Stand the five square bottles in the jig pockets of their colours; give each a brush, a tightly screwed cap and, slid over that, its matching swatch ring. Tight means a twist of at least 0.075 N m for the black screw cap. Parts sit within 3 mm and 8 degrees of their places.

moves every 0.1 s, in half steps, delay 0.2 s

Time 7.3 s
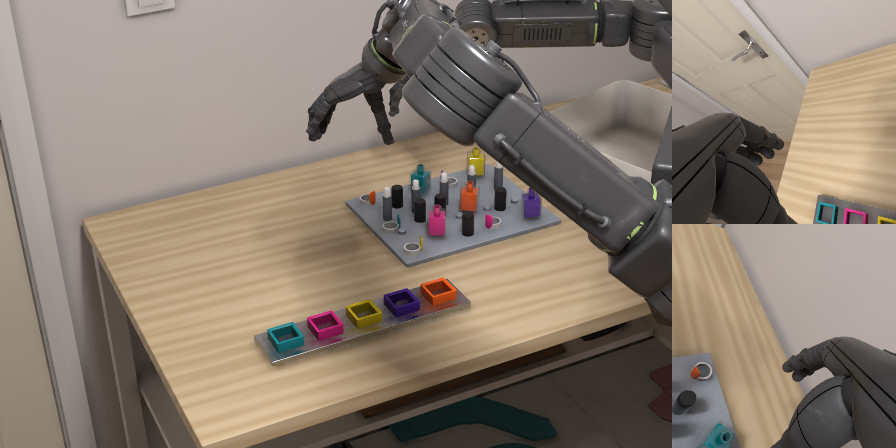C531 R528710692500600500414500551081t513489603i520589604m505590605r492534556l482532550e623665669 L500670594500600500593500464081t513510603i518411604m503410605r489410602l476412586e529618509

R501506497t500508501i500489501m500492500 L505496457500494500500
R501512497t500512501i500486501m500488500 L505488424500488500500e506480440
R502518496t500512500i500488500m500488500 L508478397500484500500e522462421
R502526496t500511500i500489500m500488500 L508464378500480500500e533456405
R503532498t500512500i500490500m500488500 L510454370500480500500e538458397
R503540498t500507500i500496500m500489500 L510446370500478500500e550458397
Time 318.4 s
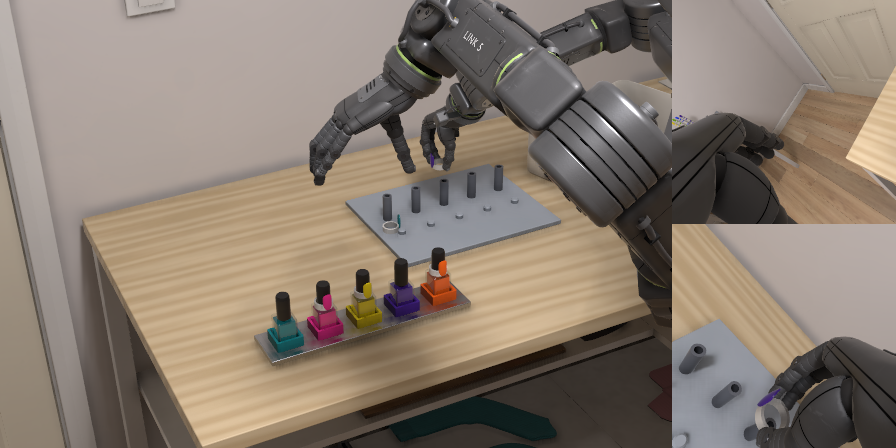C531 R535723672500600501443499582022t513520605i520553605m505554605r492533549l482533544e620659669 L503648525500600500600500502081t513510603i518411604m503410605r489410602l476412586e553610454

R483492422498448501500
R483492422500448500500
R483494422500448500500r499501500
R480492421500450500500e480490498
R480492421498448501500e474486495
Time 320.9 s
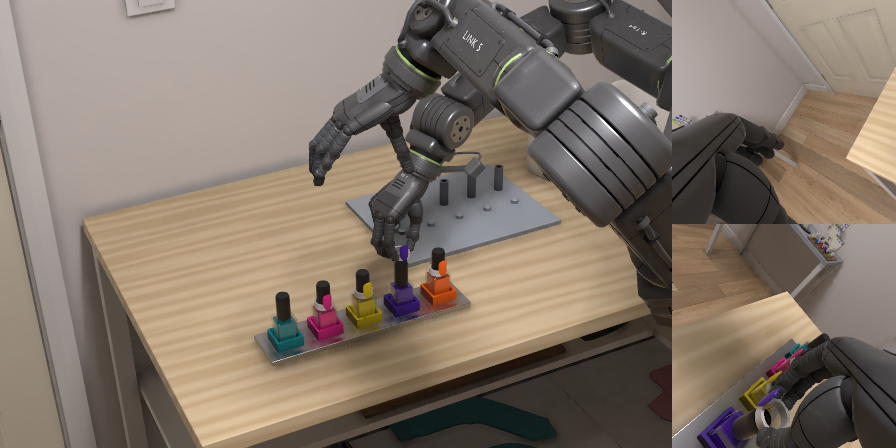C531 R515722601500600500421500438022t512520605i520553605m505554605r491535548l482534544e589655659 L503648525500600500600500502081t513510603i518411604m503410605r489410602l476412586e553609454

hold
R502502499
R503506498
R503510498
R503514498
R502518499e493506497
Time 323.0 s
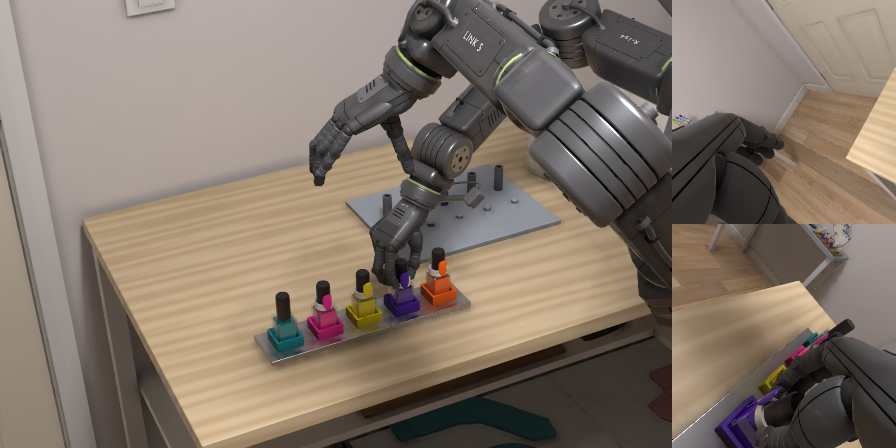C531 R515734601500600500422500438022t514519605i520553605m505554605r491535548l482534544e586660658 L503648525500600500600500502081t513510603i518411604m503410605r489410602l476412586e553609454

R502492499t500498500i500502500m500502500
R502484499t500498500i500503500m500503500
R502466499t500495500i500506500m500507500r500500501l500500501
R502450503500498500500t500497500i500507500m500508500r500499504l500500502
R500436528500494500500i500506500r500500503l500499502
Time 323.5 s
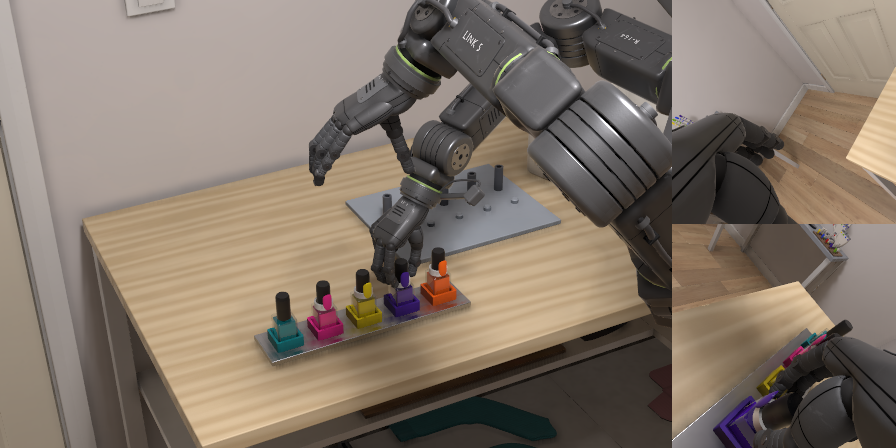C531 R515733601500600500422500438028t513517605i520556605m505557606r491535548l482534544e587660658 L503648525500600500600500502081t513510603i518411604m503410605r489410602l476412586e553609454

R500432558500488500500t499500499r500500503l501498503
R497444595500482500500t499501499r500500503l501498503
R497464621500478500500r500500502e548516525
R497482638500474500500r500500502e544528522
R497492645500472500500t500499500i500501500m500501500l500500501e530530515
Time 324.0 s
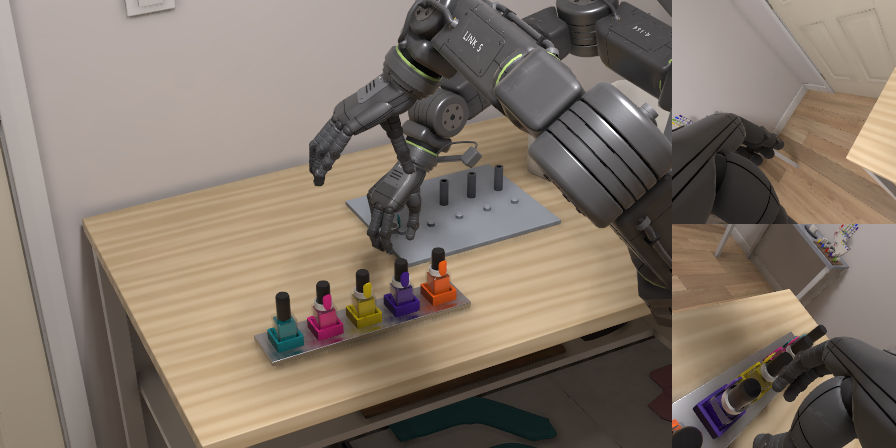C531 R515721611500600500426500433037t513515604i520563605m506564606r491534553l482532548e593657661 L503648525500600500600500502081t513510603i518411604m503410605r489410602l476412586e553609454

R497498645500472500500l500500501e517532508
R497502645500472500500r500500501e500526500
R497506645500472500500l500500501
R495514639501474502500r500499501
R497536614501478502500l500501501
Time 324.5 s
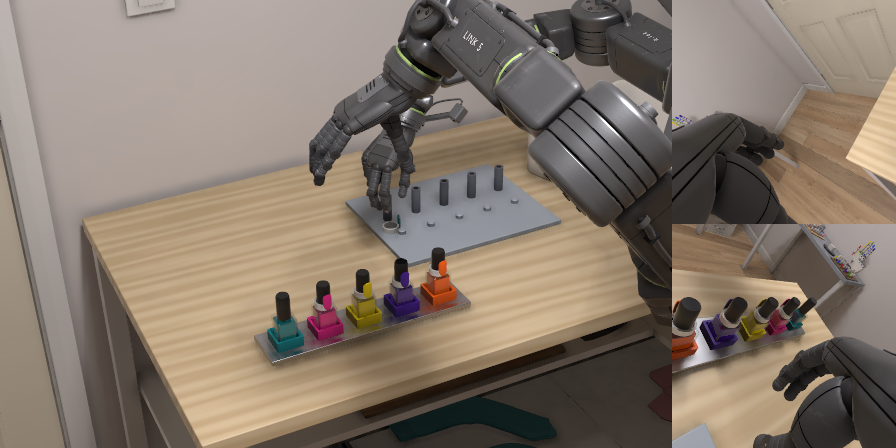C531 R514720640500600499439500420038t513514604i520564605m506565606r491534555l482532549e599663664 L503648525500600500600500502081t513510603i518411604m503410605r489410602l476412586e553609454

R499558583501484502500
R501566548
R502558522
R501538506
hold
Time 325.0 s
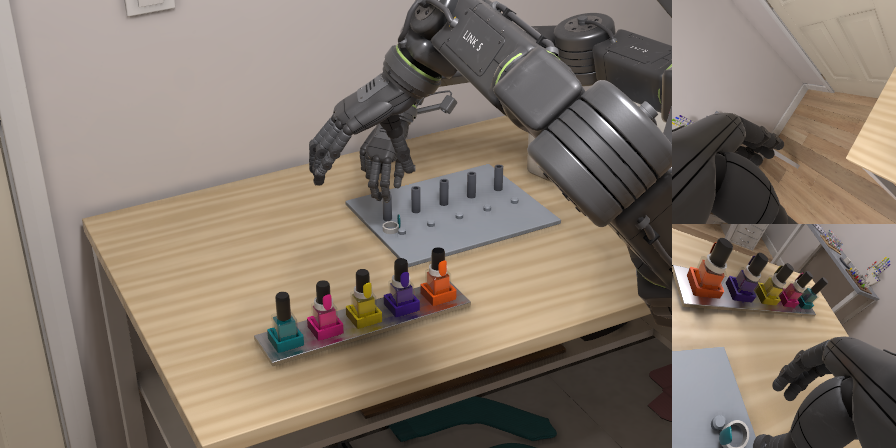C531 R514729660500600498450498413038t513514604i520564605m506565606r491534556l482533550e593670662 L503648525500600500600500502081t513510603i518411604m503410605r489410602l476412586e553609454

hold
hold
hold
R501512497
R501526497
R501542497
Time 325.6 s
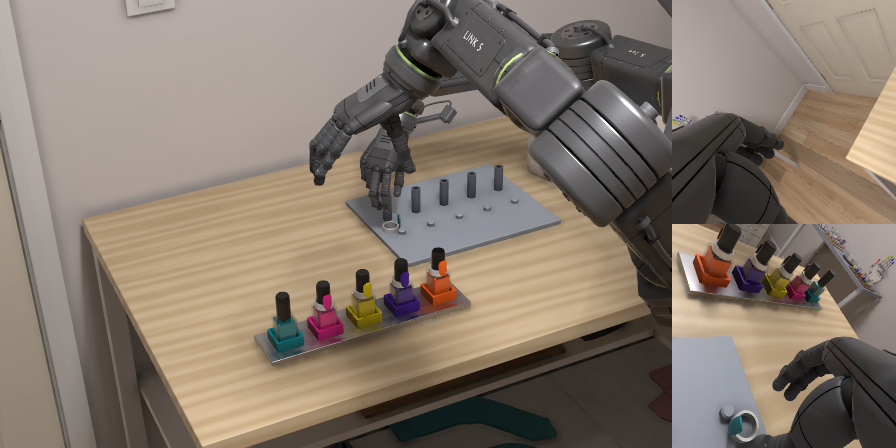C531 R514733660500600499450499413038t513514604i520564605m506565606r491534556l482533550e592672661 L503648525500600500600500502081t513510603i518411604m503410605r489410602l476412586e553609454

R501550497e481522488
R502550496
R503542498
R502530499
R502520499t500503500i500497500m500497500
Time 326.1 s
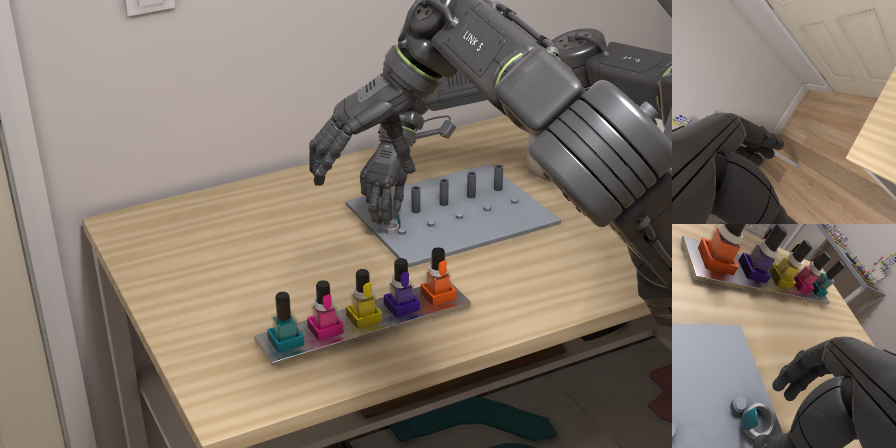C531 R513741660500600499450499413038t513514604i520564605m506565606r491534556l482533550e590676659 L503648525500600500600500502081t513510603i518411604m503410605r489410602l476412586e553609454

R502512499t500505500i500495500m500494500
R502506499
Rt500504500i500495500m500494500
Rt500504500i500495500m500494500
Ri500495500
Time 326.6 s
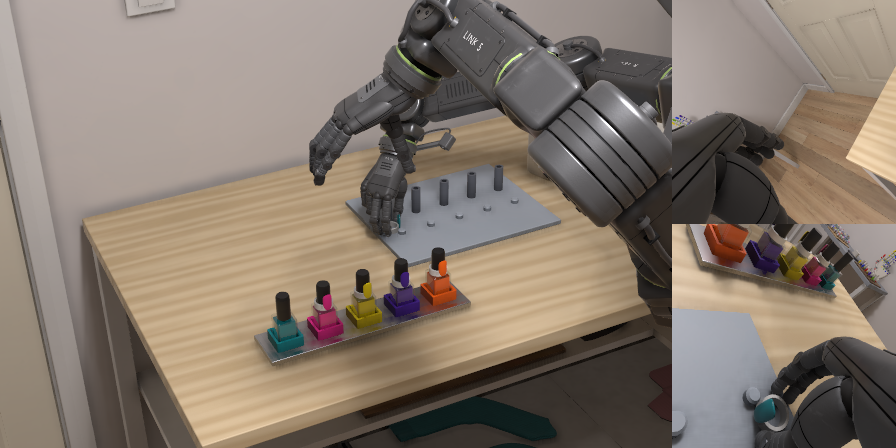C531 R513745660500600499450499413030t513518604i520560605m506561606r491534556l482533550e589678658 L503648525500600500600500502081t513510603i518411604m503410605r489410602l476412586e553609454

Rt500504500i500495500m500494499
Rt500499500i499500500m500494499
Rm500494500
Rt500505499i499497499m500498499
Rt501510498i499494499m499497498r500500498l500500498
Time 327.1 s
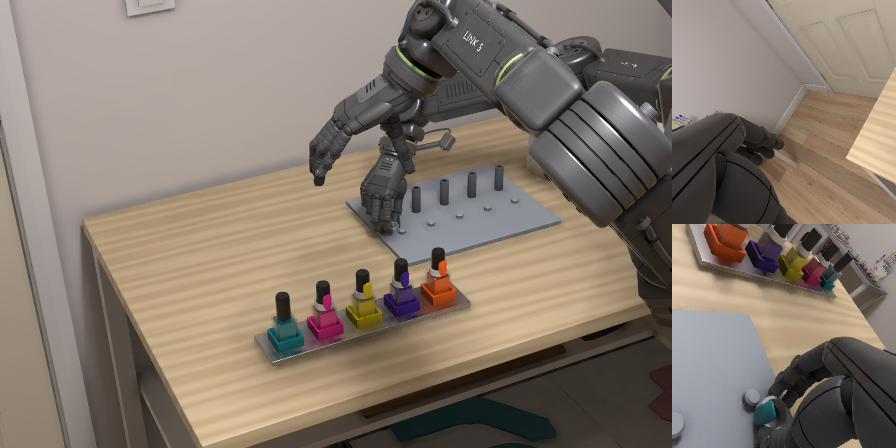C531 R513745660500600499450499413023t513520605i521556606m506555606r491534556l482533550e589678658 L503648525500600500600500502081t513510603i518411604m503410605r489410602l476412586e553609454

Rt501511498i500495499l501500498
R502496499t501509498r500500497
R502476496l501500498
R501450497r500500498
R502410499r500500498l500500498
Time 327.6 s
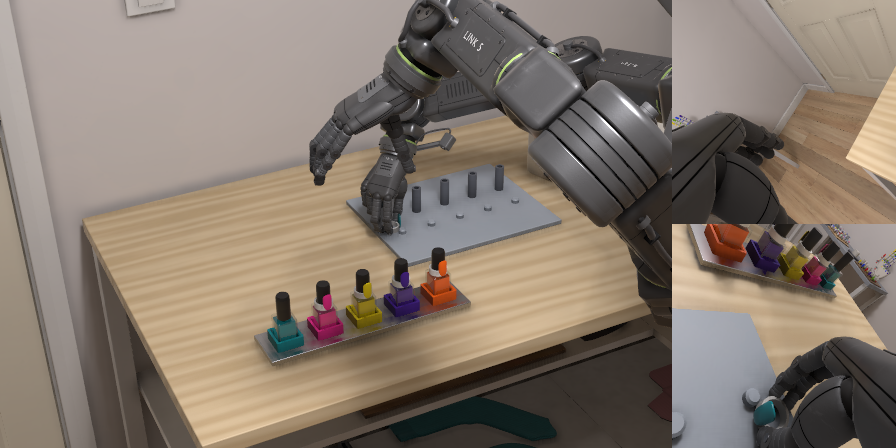C531 R514745660500600499450499413022t513520604i520555605m505555605r491534554l482533548e589678658 L503648525500600500600500502081t513510603i518411604m503410605r489410602l476412586e553609454

R499388491500502500500e517440516
R486394466500514500500t500508499i499495499r500500498l500500498e518442515
R469418434500528500500
R456450412500542500500
R449468397500548500500r500501498l500501499
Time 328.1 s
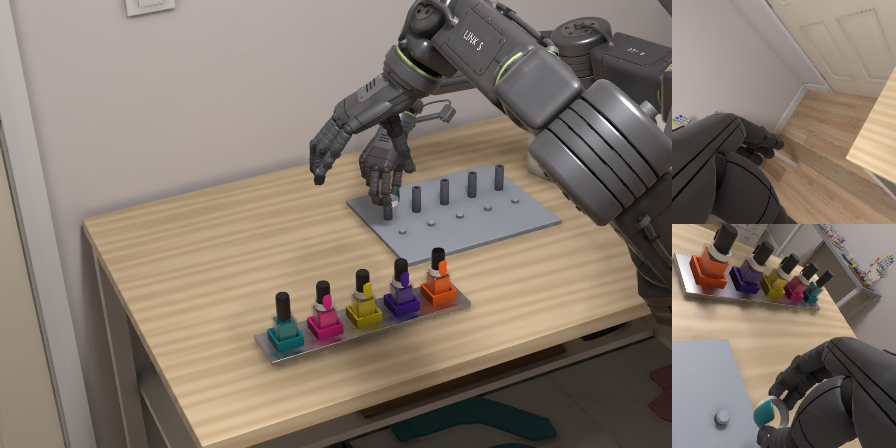C531 R513730659499600500449500414022t513521604i520555605m505555605r492533551l482533546e592670661 L503648525500600500600500502081t513510603i518411604m503410605r489410602l476412586e553609454

R447480394498550501500e479468489
R448486391498550501500e468460482
R447486389498552501500
R447488389498552501500
R447488389498552501500
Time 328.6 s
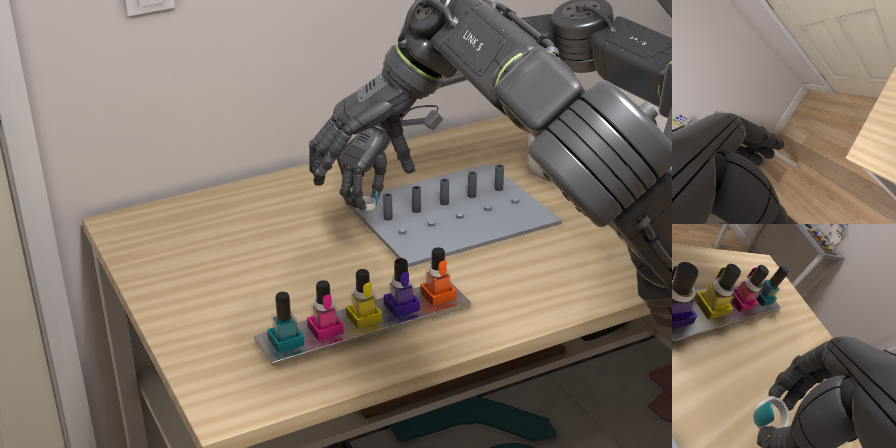C531 R503723640500600500425500434022t512521605i520555606m505555605r492534549l482534544e591663661 L503648525500600500600500502081t513510603i518411604m503410605r489410602l476412586e553609454

R448488391498550501500t501508498m501498500r500501499
R448488391499550503500
R446488392499552503500e423452420
R446488392501552502500e423464411
R446490392498552501500e426474405
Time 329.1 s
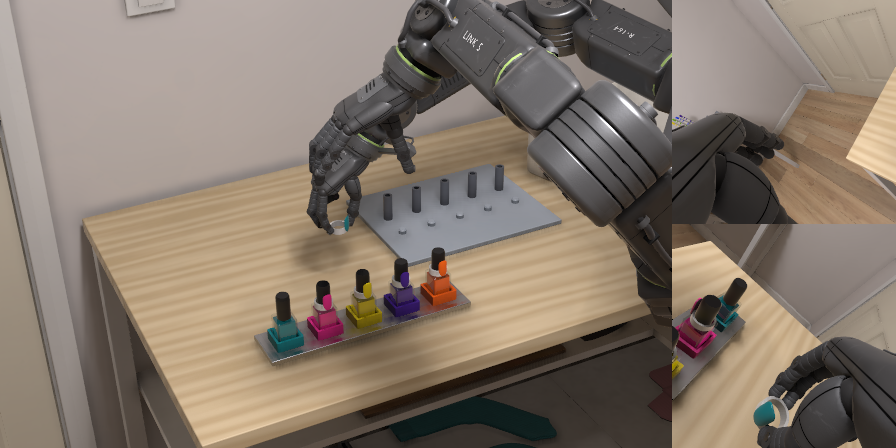C531 R491721618500600500406500465022t512521604i520555606m506555606r492535548l482534544e578651651 L503648525500600500600500502081t513510603i518411604m503410605r489410602l476412586e553609454

R447492394498552501500
R447496394499552503500e429504395
R448500396499552503500e434530400
R452508402501548502500e440554405
R462516422498538501500e454552420
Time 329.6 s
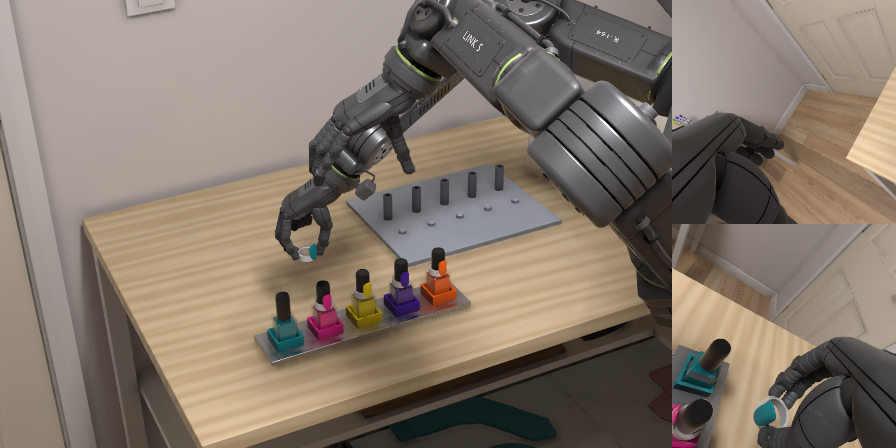C531 R480719597500600500400500499022t512521604i520555606m506555606r492535548l482534544e563646633 L503648525500600500600500502081t513510603i518411604m503410605r489410602l476412586e553609454

R475518447498526501500e468542440
R488514472498516501500
R497508488t502508498i499494498
hold
R503500501501500502500
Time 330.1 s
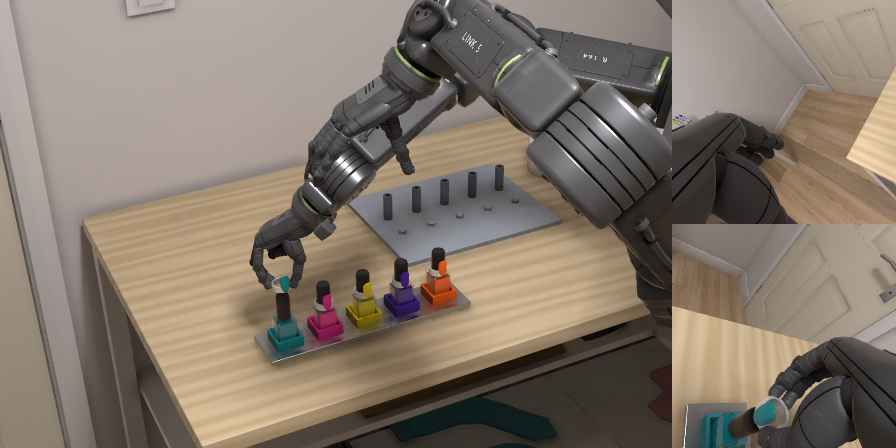C531 R472722582500600500403500524022t512521604i520555606m506555606r492535548l482534544e554654618 L503648525500600500600500502081t513510603i518411604m503410605r489410602l476412586e553609454

hold
Rt502507499i499495499
Rt501505499i499496499m500499499r500500501
R504500502l500500501
R505502504r500500502
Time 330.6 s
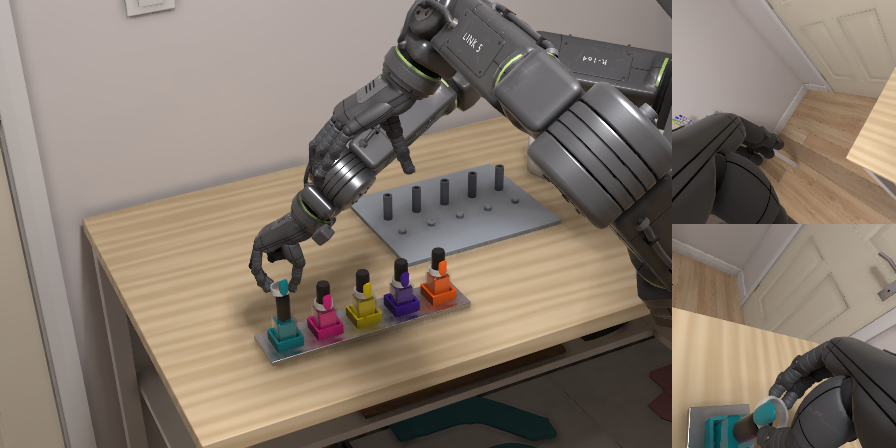C531 R471723582500600500403500525022t513521604i520555605m506555606r492535548l482534544e554654617 L503648525500600500600500502081t513510603i518411604m503410605r489410602l476412586e553609454

R505508504t501506499
R505510504
R504514502
R503518501
R503528501
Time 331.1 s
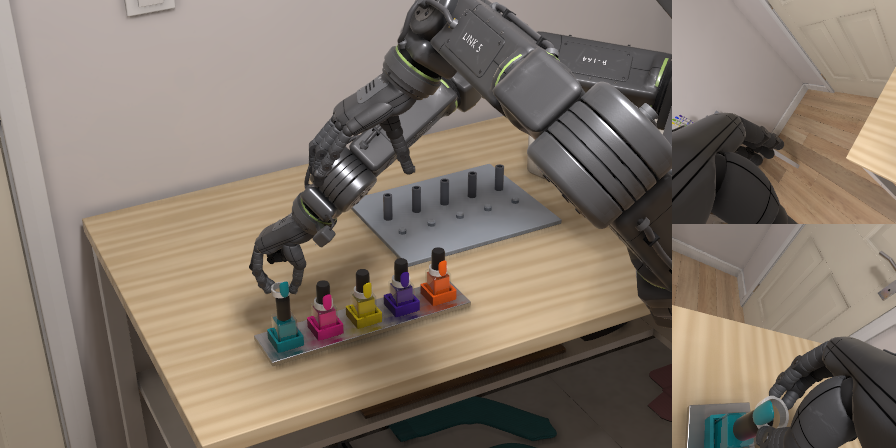C531 R472724582500600500403499525023t513520604i520555605m506555605r492535550l482534545e554655617 L503648525500600500600500502081t513510603i518411604m503410605r489410602l476412586e553609454

R503538501e498536501
R503542501e498542501
R503540501
R504530502
R503520501
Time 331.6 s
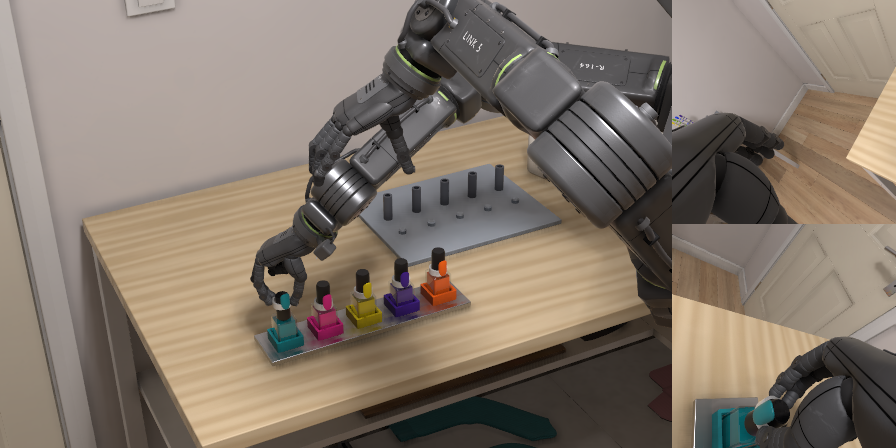C531 R472730582500600500403500525023t513520604i520555605m506555605r492535550l482534545e553660617 L503648525500600500600500502081t513510603i518411604m503410605r489410602l476412586e553609454

R503510501500500500500
hold
Rt500506499
hold
hold
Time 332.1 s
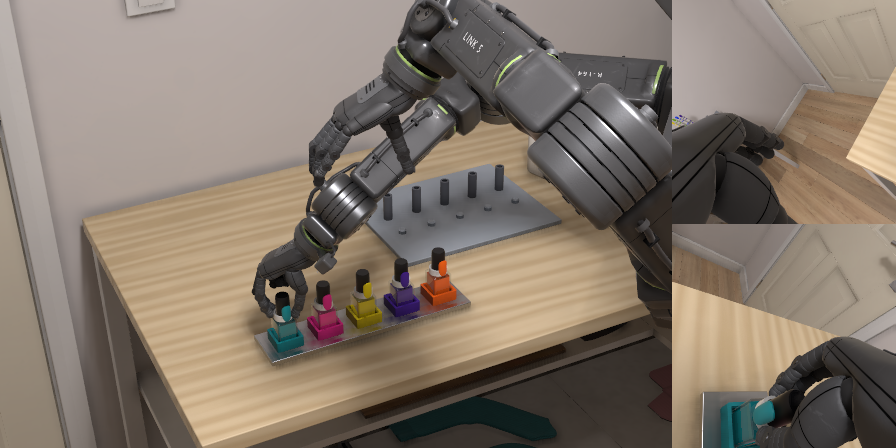C531 R472734582500600500403500525023t513520604i520555605m506555605r492535550l482534545e553663617 L503648525500600500600500502081t513510603i518411604m503410605r489410602l476412586e553610454

hold
hold
R504500502
hold
hold
R504500502
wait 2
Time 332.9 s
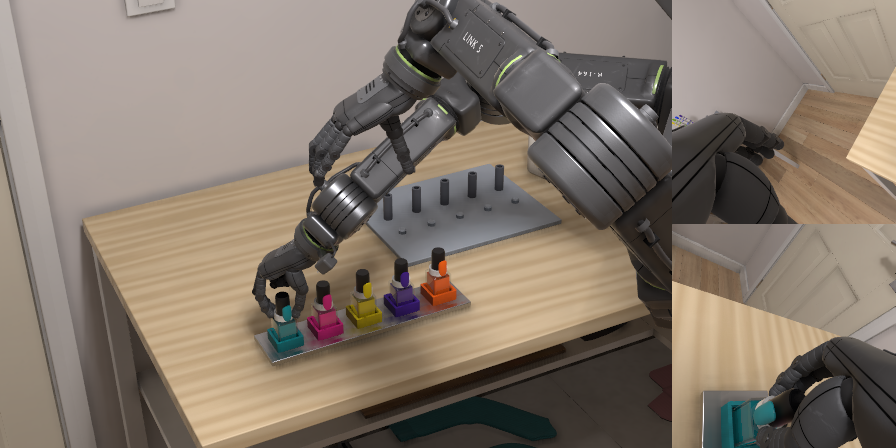C531 R472734582500600500403500525023t513520604i520555605m506555605r492535550l482534545e553663617 L503648525500600500600500502081t513510603i518411604m503410605r489410602l476412586e553610454

Rt500507499m500498500
Rt500505499i500497499m500499500
R502498503t500501500i500499500
Rt500499500i500501500m500501500
Rt500498500i500502500m500502500
R503496501t500498500i500502500m500503500
R503490501t500498500i500503500m500503500
R503480501t500495500i500507500m500507500r500500501l500500501
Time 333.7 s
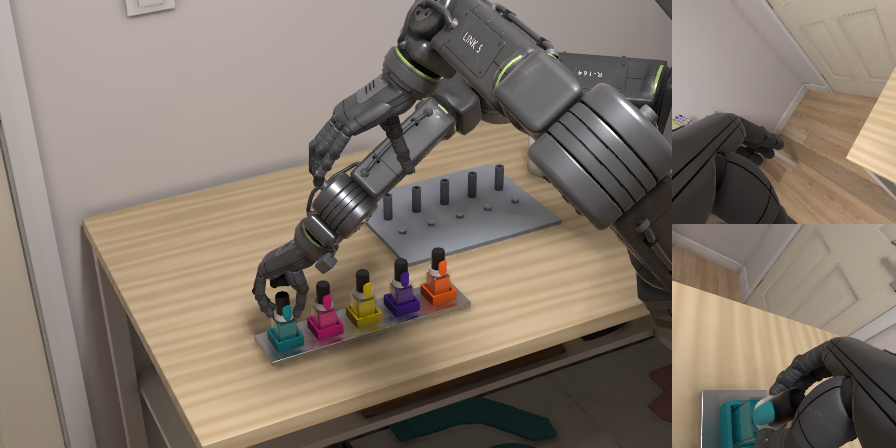C531 R472734582500600500403500525026t513518605i520557605m506556605r492535550l482534545e553663617 L503648525500600500600500502081t513510603i518411604m503410605r489410602l476412586e553610454

R503464501t500497500r500500502l501499502
R508446502r500500503l501499503
R530422503l500499503
R556408503l500499502e525432545
R579408506r500500502e536420555
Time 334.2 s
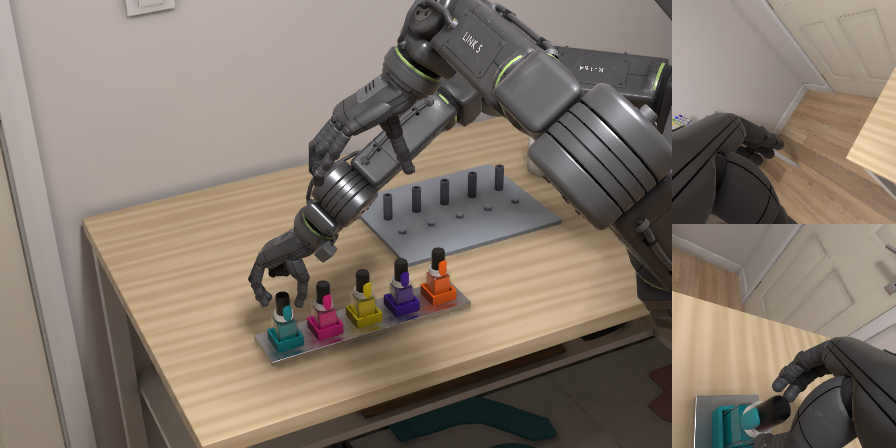C531 R472728582500600500403500525036t513515605i520564605m506563605r492535552l482533548e554661618 L503648525500600500600500502081t513510603i518411604m503410605r489410602l476412586e553610454

R589420507l500500501
R580452508
R560480506r500499501
R535498504
R518502503
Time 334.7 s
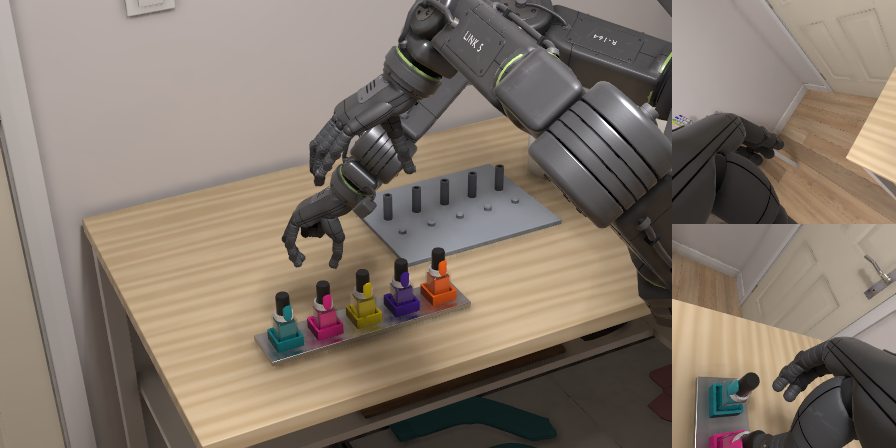C531 R486713583499600500403499525037t513514605i520564605m506564605r492535555l482533550e560647628 L503648525500600500600500502081t513510603i518411604m503410605r489410602l476412586e553609454

hold
hold
hold
hold
hold
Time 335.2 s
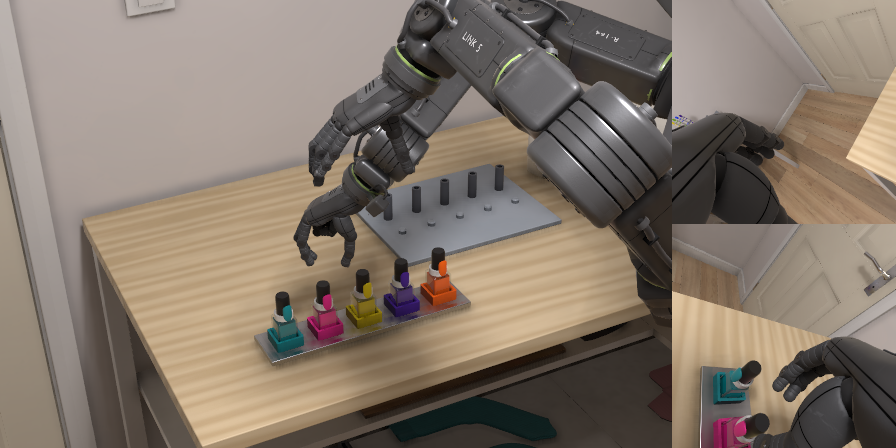C531 R489714583500600500403500525037t513514605i520564605m506564605r492534555l482533550e562646631 L503648525500600500600500502081t513510603i518411604m503410605r489410602l476412586e553609454

hold
hold
hold
hold
hold
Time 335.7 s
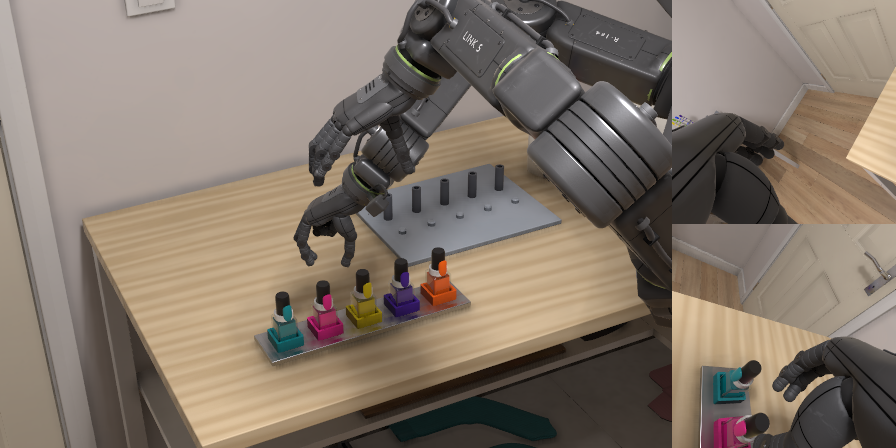C531 R489714584500600500403500525037t513514605i520564605m506564605r492534555l482533550e562646631 L503648525500600500600500502081t513510603i518411604m503410605r489410602l476412586e553609454

done
